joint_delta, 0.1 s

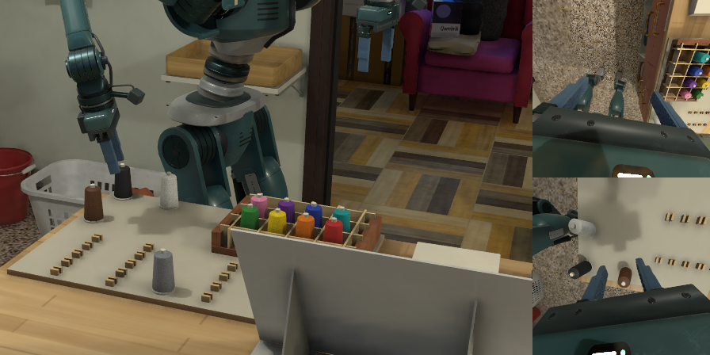R joints 48 141 -108 120 -53 37 -84, 52 -518 147, 17 19 -97, 53 -84 -7, 51. L joints 104 2 -89 84 -76 92 -97, 410 -75 323, 0 0 -100, 0 -100 0, 110. Torso joints 466. Base. Camera 1154 -1819 772, -47 81 -36, 86 51 3

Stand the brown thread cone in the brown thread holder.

R573520410433541526299500 L499500499500498499500500 T501 B500500500
